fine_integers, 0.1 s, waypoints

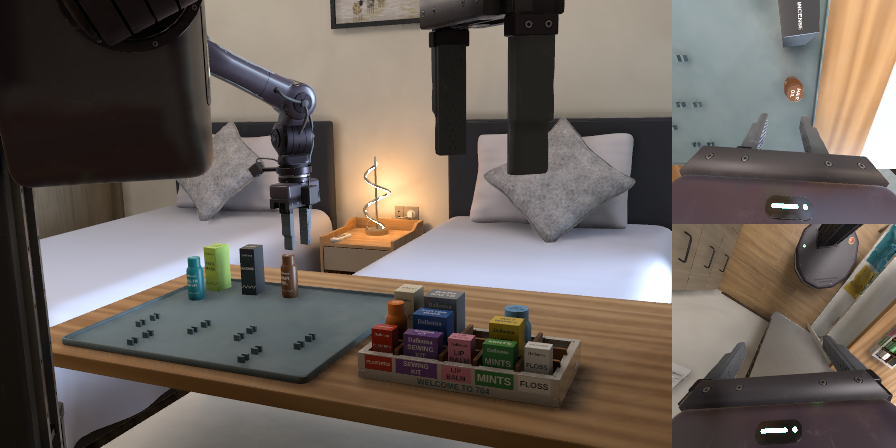R 290 -383 404, 0 0 -100, 0 100 0, 110. L 320 654 129, 0 -1 -100, 68 73 0, 46. Base. Camera 105 -828 448, 19 96 -19, 98 -20 -4
28972,-38332,40439,-5,-31393,-5,11000,32021,65421,12925,11505,29163,-121,4574,0,0,0

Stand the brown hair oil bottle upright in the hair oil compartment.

28986,-38395,40416,-4,-31400,-16,11000,30318,69041,12125,10412,29612,-77,4574,-17,-56,-2
